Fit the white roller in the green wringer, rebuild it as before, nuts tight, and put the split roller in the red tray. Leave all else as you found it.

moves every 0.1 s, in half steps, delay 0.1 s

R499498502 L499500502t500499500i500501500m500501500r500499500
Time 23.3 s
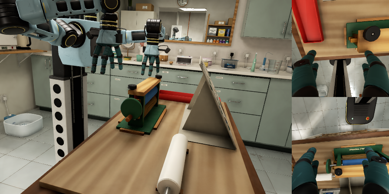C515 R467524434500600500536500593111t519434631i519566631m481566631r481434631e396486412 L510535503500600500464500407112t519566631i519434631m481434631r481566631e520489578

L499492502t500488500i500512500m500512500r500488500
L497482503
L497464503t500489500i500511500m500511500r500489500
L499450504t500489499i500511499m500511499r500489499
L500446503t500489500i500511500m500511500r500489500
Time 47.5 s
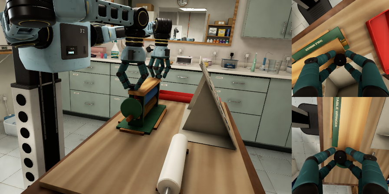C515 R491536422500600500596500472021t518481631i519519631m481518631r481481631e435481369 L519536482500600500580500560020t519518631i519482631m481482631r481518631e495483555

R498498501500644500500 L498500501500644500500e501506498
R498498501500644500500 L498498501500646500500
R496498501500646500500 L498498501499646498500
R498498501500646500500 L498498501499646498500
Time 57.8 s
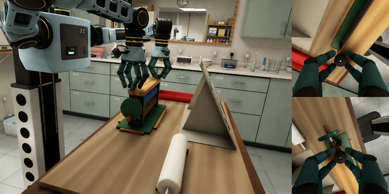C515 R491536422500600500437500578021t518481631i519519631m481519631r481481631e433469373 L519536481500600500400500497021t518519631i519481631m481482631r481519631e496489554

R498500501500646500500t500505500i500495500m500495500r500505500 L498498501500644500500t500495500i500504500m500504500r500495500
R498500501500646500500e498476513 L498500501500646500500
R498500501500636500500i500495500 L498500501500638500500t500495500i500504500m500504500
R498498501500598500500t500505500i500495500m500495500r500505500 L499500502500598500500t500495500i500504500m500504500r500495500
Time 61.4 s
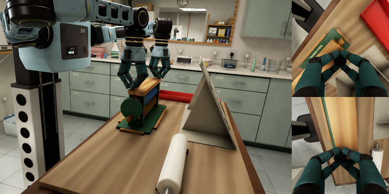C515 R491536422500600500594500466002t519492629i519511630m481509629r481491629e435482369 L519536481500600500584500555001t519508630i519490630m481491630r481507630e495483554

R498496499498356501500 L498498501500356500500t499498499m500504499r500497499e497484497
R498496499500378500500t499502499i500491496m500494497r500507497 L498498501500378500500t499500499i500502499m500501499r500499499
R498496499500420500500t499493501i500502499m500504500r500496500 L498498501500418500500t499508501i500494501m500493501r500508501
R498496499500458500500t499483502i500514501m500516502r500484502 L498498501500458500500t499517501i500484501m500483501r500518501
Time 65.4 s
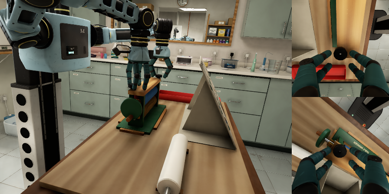C515 R495536424499600500466500594043t518471631i519530631m481529631r481471631e437469376 L521536486500600500404501529042t519529632i519471631m481471631r481529631e495490558

R498498499t500512500i500488500m500488500r500512500 Lt500487500i500512500m500512500r500488500
Rt500512500i500488500m500488500r500512500 Li500513500m500512500r500488500
Rt500502499i500497499m500497499r500503499 Lt500494500i500506500m500507500r500495500
Rt500503498i500495498m500495498r500505498 Lt500499499i500500499m500505500r500495500
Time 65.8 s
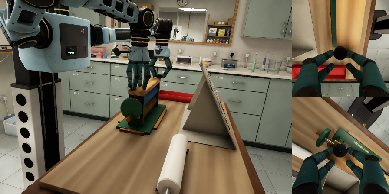C515 R495536424500600500466500594026t518479632i519522631m481521631r481479631e437469376 L520536486500600500404500529026t519521632i519478632m481479631r481521631e495490558

Rt500507497i500490496m500492496r500508496 Lt500494498i500507498m500503499r500497499
Ri500488496m500490496r500510496 Lt500491497i500512496m500507497r500492497
Rt500509497i500488496m500491497r500509497 Lt500487496i500517494m500511495r500488495
Rt500509498 Li500516495
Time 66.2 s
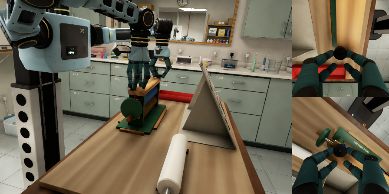C515 R496536424500600500466500594025t518479631i519520630m481513628r481486628e437469376 L520536486500600500404500529026t519521632i519479632m481484630r481516630e495490558

Lm500506498
Ri500488497 Lr500498499
hold
hold
R497498505500478500500 L494498502500478500500
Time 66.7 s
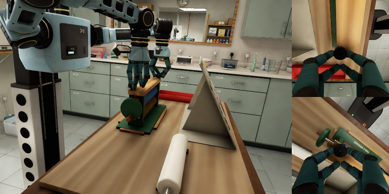C515 R496536424500600500466500594025t518479631i519520631m481508627r481491627e437469376 L520536486500600500404500529024t518520632i519479631m481492627r481507627e495490558

R494498508500452500500 L490498503500452500500
R491498513500416500500 L484498503500416500500
R486498515500388500500 L481498500500388500500
R481498514500370500500e500514494 L478498496500370500500e500490500
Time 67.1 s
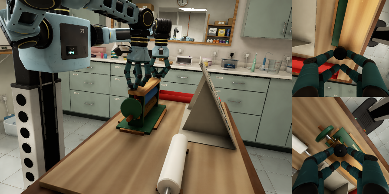C515 R495536425500600500439500579025t519480631i519521631m481508627r481492627e437470376 L519536486500600500400500499024t518520632i519479631m481492627r481507627e495489559

R479498513499362498500e498512492 L479498492500362500500
R478498509500360500500e497514490 L480498489498360501500
R476498505500360500500e494516487 L483498484498358501500
R475498499500360500500e491516486 L487498483500358500500
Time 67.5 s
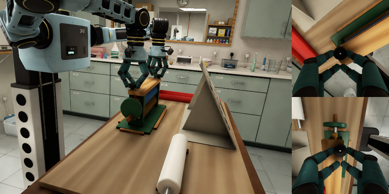C515 R492536427500600500401500513025t519479631i519520631m481508627r481492627e437472374 L516536485500600500430500429024t518520632i519479631m481493627r481507627e495488558

R475498495500360500500 L490498480500358500500
R478498490500360500500 L494498481500360500500
R479498487500360500500 L498498480500360500500
R483498484498360499500 L502498480500360500500
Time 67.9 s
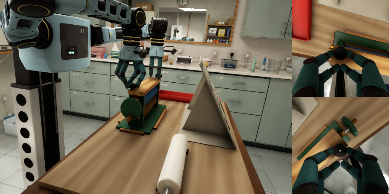C515 R488536426500600500422500437025t519479631i519520631m481508627r481492627e435475371 L514536481500600500503500400024t518520632i519479631m481493627r481507627e496487556

R486498481498360499500e487516485 L507498481500360500500
R492498480498360501500e488512487 L512498484500360500500
R495500478500360500500e488514487 L515498487500358500500
R500500479500360500500e493518490 L516498491499358498500
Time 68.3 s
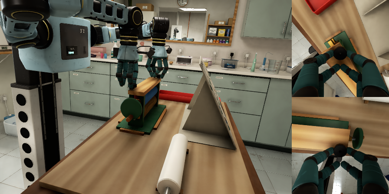C515 R487536422500600500492500400024t518479631i519520631m481508627r481492627e433478368 L516535478500600500574500433024t518520632i519479632m481493627r481507627e496486552

R504500480500360500500e496516493 L519498494499360498500
R509498483498360501500e501514496 L518500499500360500500e499488490
R512498484498360501500e504512499 L520498502500360500500
R515498487500360500500e506512500 L519498509500360500500
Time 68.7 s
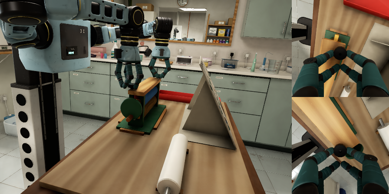C515 R488536419500600500566500425024t518480631i519520631m481508627r481492627e431480367 L520535477500600500600500508024t518520632i519479632m481493627r481507627e496484550

R516498491500360500500e509514501 L516498512500360500500
R520498496500360500500e514512506 L513498517500360500500
R519498500499364498500e517510509 L512498517500364500500
R518498503499382498500e518506511 L507498517500382500500
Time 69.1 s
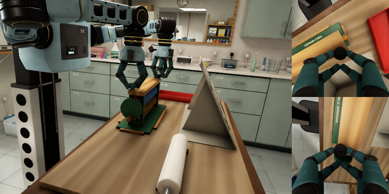C515 R491536418500600500600500496024t518480631i519520631m481508627r481492627e432482367 L523535479500600500563500578024t518520632i519479632m481493627r481507627e496482550

R511498503499406498500 L502498514500408500500
R507496502500442500500 L501494510499442498500
R501492502 L499492504
hold
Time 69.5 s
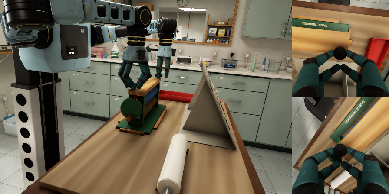C515 R493535418500600500589500545024t518480631i519520631m481508627r481492627e434483368 L524535481500600500518500598024t518519632i519479632m481493627r481507627e495481552

L498496501500498500500
R498498501i500487495
hold
L496498501
hold
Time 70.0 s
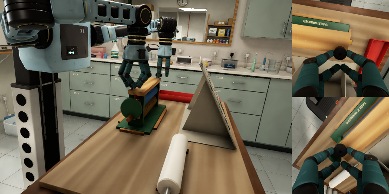C515 R493535418500600500589500546024t518480631i519520631m481508627r481492627e435483368 L524534481500600500516500599024t519519632i519479632m481493627r481507627e495481552

R498494501 L498494501
R498488501 L498488501
R498478501 L498478501
R498470501 L498470501
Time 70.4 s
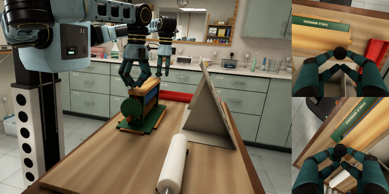C515 R493534418500600500589500546024t518480631i519520631m481508627r481492627e435483368 L524533481500600500516500599024t519519632i519479632m481493627r481507627e495480552

R494466495499502498500 L496466507500508500500
R488466489500508500500 L493466519500520500500
R475480472500520500500 L487480540500540500500
R461504453500536500500 L478504559500564500500
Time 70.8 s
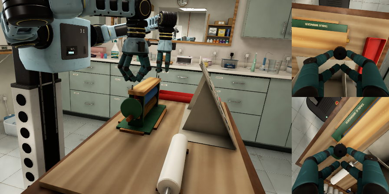C515 R492528417500600500590500544024t518480631i519520631m481508627r481492627e434481368 L523528482500600500522500597024t519519632i519479632m481493627r481507627e495479553

R447524437500548500500 L475524577500582500500
R442538428500554500500 L471536584500592500500
R439542424500556500500 L472540586502596499500
R439544424498556501500 L472542586502596499500
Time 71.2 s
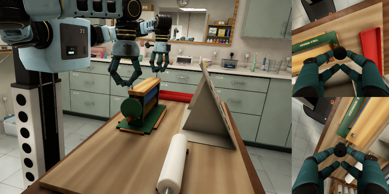C515 R484532406501600501598499519024t518480631i519520631m481508627r481492627e424484362 L520532495500600499563500577024t519519631i519479632m481493627r481507627e491482564

R439544424499556502500 L472540588502596499500
R439544424499556502500 L472540588502596501500
R437544425501556502500 L472540588502596501500
R437544425500556500500 L472540588502598501500
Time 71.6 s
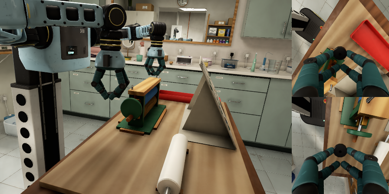C515 R475540394500600500599500486024t518480631i519520631m481508627r481492627e409489357 L515539509500600499595500532024t519519631i519479632m481493627r481507627e484487578

R439544424500556500500 L470540587500598500500
R439544424498556501500 L472540588500596500500
R440546426498556501500 L472542588500596500500
R442548428498556501500 L472542588502596499500
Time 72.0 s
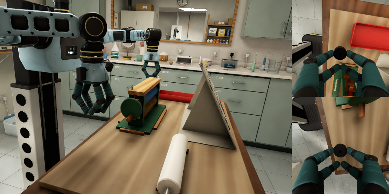C515 R465547381501600500589500455024t518480631i519520631m481508627r481492627e394494355 L511546524500600499597500477024t519519631i519479632m481493627r481507627e474492589

R447554435498552501500 L473544582502598499500
R453566443498544501500 L475546575502598499500
R466576458500532500500 L480562565502584499500
R477584473500518500500 L483582553502558499500
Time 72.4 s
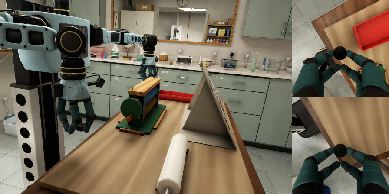C515 R456559369500600500571500430024t518480631i519520631m481508627r481492627e380497357 L507555538500600499566500425024t519519631i519479632m481493627r481507627e459497599

R487578485 L486592538502532499500
R494564494 L492586521
R498548499 L495570510
R498536501 L497552503
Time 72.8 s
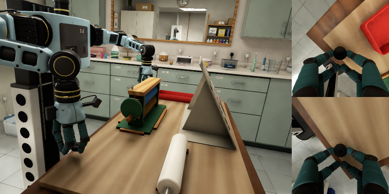C515 R454570367500600500569500428024t518480631i519520631m481508627r481492627e380498357 L505568543500600500555500417024t519519631i519479632m481493627r481507627e456498600

R498526501t500504499i500493498 L496534501500500500500t500495499i500509498
Rt500501500i500501500 L498518501t500501500i500501500
Rt500498500i500502500m500502500r500498500 Lt500502500i500498500m500498500r500502500
Rt500496500i500504500m500505501r500495501 Lt500504500i500496500m500495501r500505501
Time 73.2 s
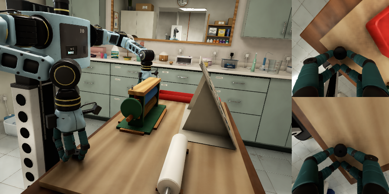C515 R454574367500600500569500428026t518479631i519522631m481508627r481492627e381498356 L505574543500600500555500416027t519521632i519478632m481493627r481507627e457499600

Rt500491500i500507500m500513502r500487502 Lt500509499i500491499m500486502r500514502
Ri500507500m500515503r500485503 Lm500484503r500516503
Rt500496500i500503500m500514503r500487503 Lt500505499i500494499m500486503r500514503
Ri500501500r500491502 Lt500501500i500500499m500490502r500510502
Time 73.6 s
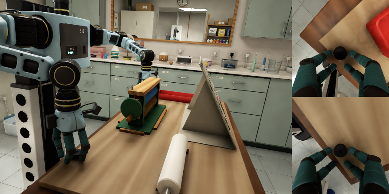C515 R454574367500600500569500428040t518471631i519528631m481520629r481480629e381498356 L505574543500600500555500416042t519529631i519470631m481480629r481520629e458499599

Rt500501500m500506502r500494502 Lt500499500i500502500
Rr500496501 Lr500504501
Lm500498500
hold
Rm500501500
hold
R498496501 L498496501
R498480501 L498486501
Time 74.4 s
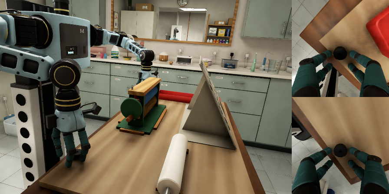C515 R454574367500600500569500428040t518472631i519528631m481528631r481472631e381498356 L505574543500600500555500416041t519528631i519472631m481472631r481528631e458499599

R501458502t500494500i500506500m500506500r500494500 L500468500t500495500i500505500m500504500r500495500
R508426512500498500500t500482500i500517500m500518500r500482500 L501444496
R522402523500496500500t500482500i500518500m500518500r500481500 L505426488500504500500t500495500i500505500m500504500r500495500
R541394544500490500500 L507430483500526500500t500496500i500504500m500504500r500496500
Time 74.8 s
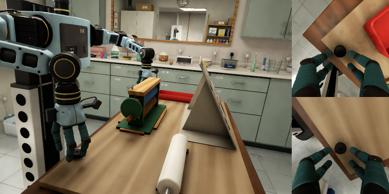C515 R455568368501600500569500428050t518466631i519533631m481533631r481468631e380498357 L505570543500600500555500417034t519525631i519475631m481474631r481525631e457498600

R558396560500486500500 L510446478500552500500t500494498i500510497m500509498r500491497
R570402573500482500500 L515460473499572498500t500498500i500502500m500503500r500498500
R576404579500480500500r500499500 L516466470499580498500t500494498i500510497m500509497r500490497
R578406583500480500500 L517470468501582498500t500501501i500497501m500498501r500503501
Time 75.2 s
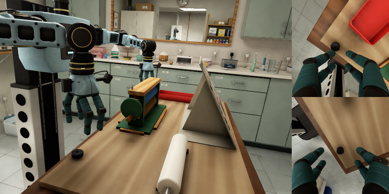C515 R463551376501600500574499433076t518453631i519546631m481546631r481453631e389496355 L507560539500600500534500406022t519520630i519481630m481481630r481518630e459497599

R576410585500480500500e614458511 L519470465501582498500r500503501
R575418594500480500500e617456521 L518472463499582498500
R573430603500480500500 L519470461499584496500
R569448615502480499500 L518472463497582497500
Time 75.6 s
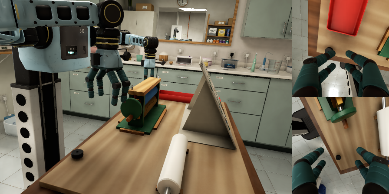C515 R478535392500600499582499443077t518453631i519546631m481546631r481453631e413488358 L511554533502600500481500402025t519520631i519479631m481480631r481520631e466496595

R565466622502478499500 L518472463497582497500
R560482628502480499500 L518472463498582499500e530490476
R555494634502480499500 L518472463499584498500e534488473
R554500636502480499500 L517472461499584498500e532486476
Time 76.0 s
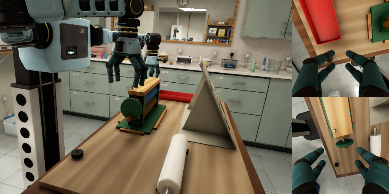C515 R488529410500600499588500452077t518453631i519546631m481546631r481453631e428485364 L514550527502600498443500418025t519520631i519479631m481479631r481521631e470496592

R554504636501480498500 L518472463497582497500
R554502634501480498500 L520470463497582497500
R550504631501480498500e582490598 L520470463498582499500
R544512616501482498500 L517470461498582499500
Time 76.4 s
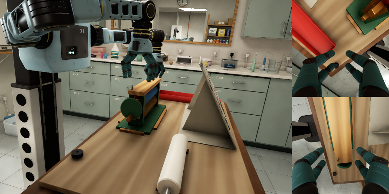C515 R498529432499600499593500462077t518453631i519547631m481546631r481453631e445483378 L517546521502600496411500454025t519520631i519479631m481479631r481521631e475494588

R537524593501486498500 L517470461496582499500
R524538564501490498500 L516472464496578499500
R514546538 L515474466498572499500
R507550517 L512480471498558499500
